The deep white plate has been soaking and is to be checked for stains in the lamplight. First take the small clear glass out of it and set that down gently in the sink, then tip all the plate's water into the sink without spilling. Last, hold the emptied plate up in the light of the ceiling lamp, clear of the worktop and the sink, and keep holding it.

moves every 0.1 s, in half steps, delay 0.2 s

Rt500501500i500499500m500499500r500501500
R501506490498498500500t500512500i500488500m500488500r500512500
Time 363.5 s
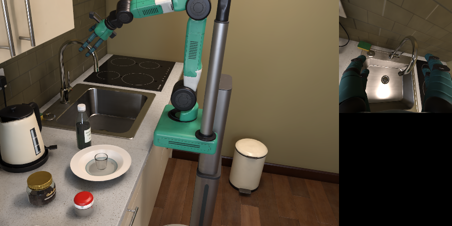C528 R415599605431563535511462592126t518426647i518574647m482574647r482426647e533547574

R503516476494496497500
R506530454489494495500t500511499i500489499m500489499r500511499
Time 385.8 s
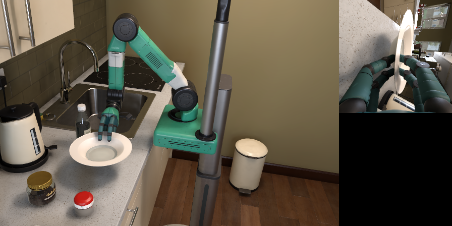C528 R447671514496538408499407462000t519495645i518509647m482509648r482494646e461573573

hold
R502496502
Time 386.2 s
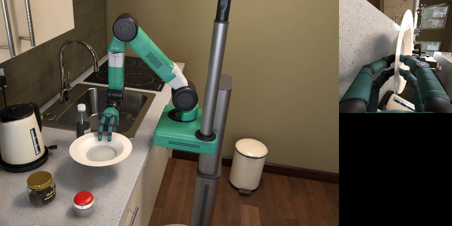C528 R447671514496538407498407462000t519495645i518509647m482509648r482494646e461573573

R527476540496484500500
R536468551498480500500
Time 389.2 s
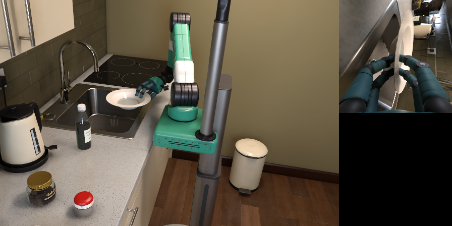C528 R473676631431538438471407475000t519495645i518508647m482509648r482493646e519580648

hold
R500498500498500504500
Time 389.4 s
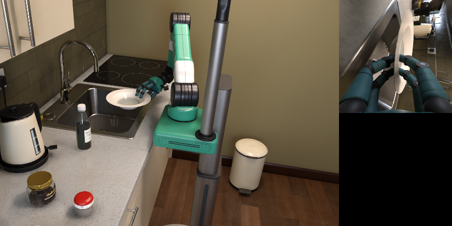C528 R473676631431538438471407475000t519495645i518508647m482509648r482493646e519580648

hold
R498496500498500500500
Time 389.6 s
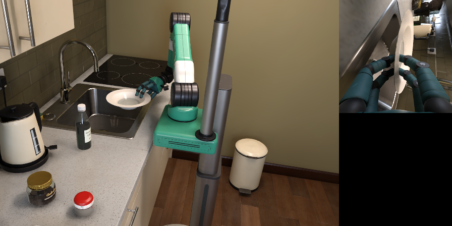C528 R473676631431538438471408475000t519495645i518508647m482509648r482493646e519580648

R498492502497500492500
R494488501496500481500
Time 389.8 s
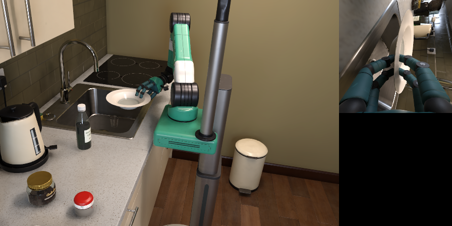C528 R473676631431538438472407475000t519495645i518508647m482509648r482493646e519580648

R490486501493500475500
R484486502494500471500
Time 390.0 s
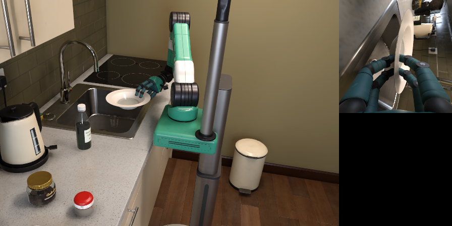C528 R473676631433540438468409476000t519495645i518508647m482509648r482493646e518579647

R481484504494500467500
R481482504494500467500i500460468m500457465
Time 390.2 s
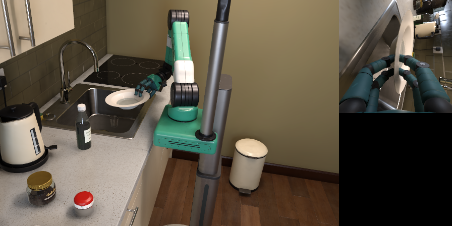C528 R472675631437546437459412477000t519495645i518508647m482509648r482493646e516576644

R481482504494500469500
R482484502493500475500
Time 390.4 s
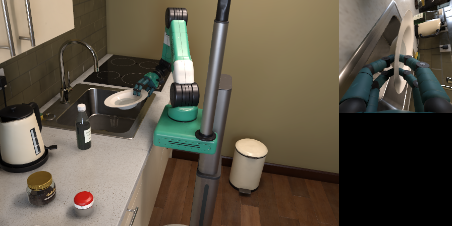C528 R470674631443552437448417478000t519495645i518508647m482509648r482493646e514573640

R482484502493500477500
R484484502495500479500
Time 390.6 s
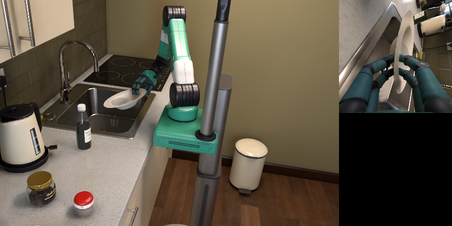C528 R468672632449557436440423479000t519495645i518508647m482508648r482493646e511571637

R483482504495500479500t499519489m500457464
R483482504495500479500
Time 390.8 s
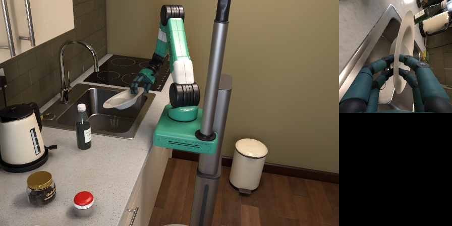C528 R467671632454560435434428480000t519495645i518508647m482508647r482493646e509570634

R481484504495500477500
R482484502495500477500
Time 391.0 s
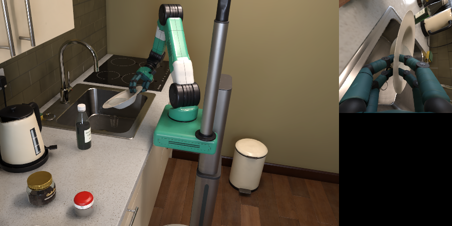C528 R465670632458563435428433481000t519494645i518508647m482508647r482493646e507568632

R480484501495500479500
R479484503495500479500
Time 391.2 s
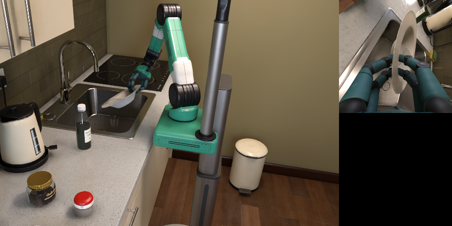C528 R463669632464566434423439481000t519494645i518508646m482508647r482493646e505568631

R479486505495500479500
R477488503495500477500
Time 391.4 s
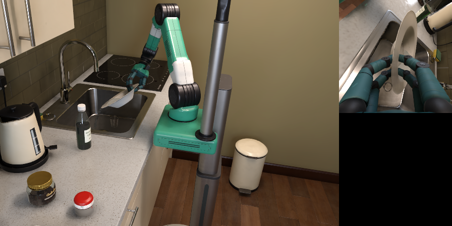C528 R462667632469568433418445482000t519494645i518508646m482507647r482493646e502568629

R475488503495500475500
R471488502493500473500
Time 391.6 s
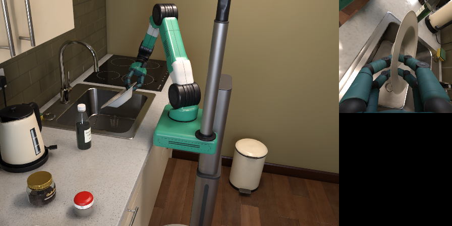C528 R460666633475569432414452483000t519494645i518508646m482507647r482493646e500568629

R469490506494500471500t500519490i500460468m500459467
R467492506494500471500
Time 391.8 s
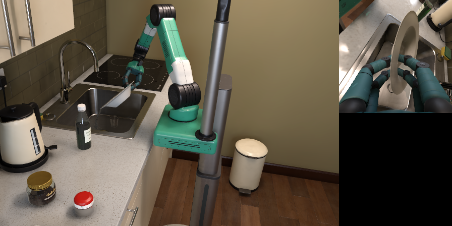C528 R457665633481571432410460483000t519494645i518508646m482507647r482493646e497569628

R467494506494500471500
R465496504494500471500
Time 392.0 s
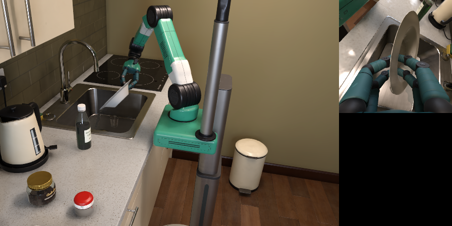C528 R454664633489571431406469484000t519494645i518508646m482507646r482493646e494570628

R465498504494500471500
R469500504495500475500
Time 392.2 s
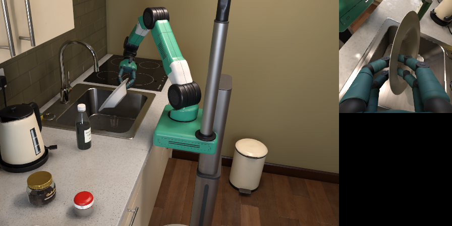C528 R451664634496571430404479484000t519494646i518508646m482507646r482493646e489573629

R477500503496500483500
R488500502497500492500
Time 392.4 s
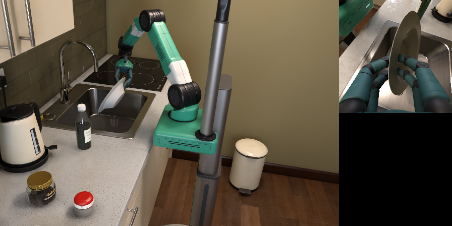C528 R448664634503570429402489484000t519494646i518508646m482507646r482493646e485576630

hold
R500498500
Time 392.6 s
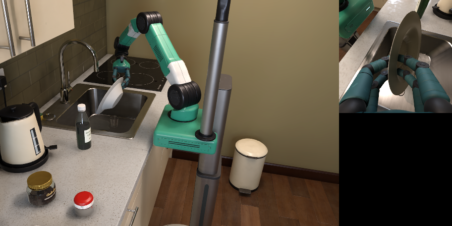C528 R446664634507569428401494484000t519494646i518508646m482507646r482493646e482578631

R502498500498500500500
hold
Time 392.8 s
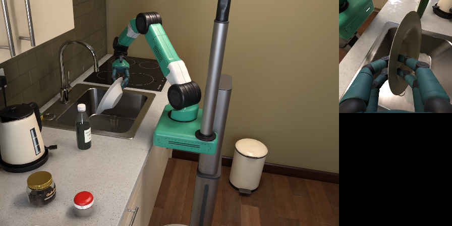C528 R446664634508569428401495484000t519494646i518508646m482507646r482493646e481579631

R500498500
hold
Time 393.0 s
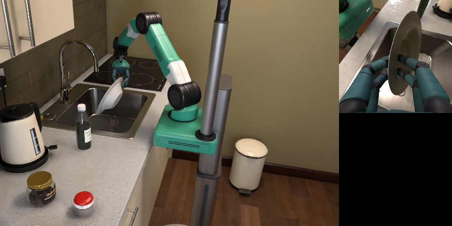C528 R446664634508569428401495484000t519494646i518508646m482507646r482493646e481579631

hold
R504490500499500508500
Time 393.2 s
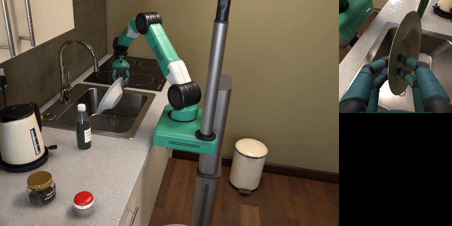C528 R446664634508569428401496484000t519494646i518508646m482507646r482493646e481579631

R508482499500500514500
R516470498501500524500
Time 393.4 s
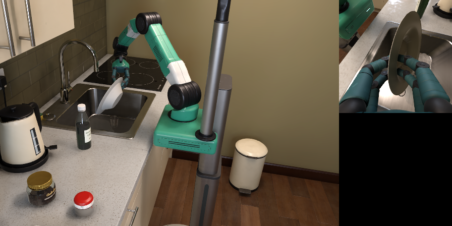C528 R446664634508569428401495484000t519494646i518508646m482507646r482493646e481579631

R522462499502502532500
R529450498505504541500t499520489i501460467m501460468r501537476
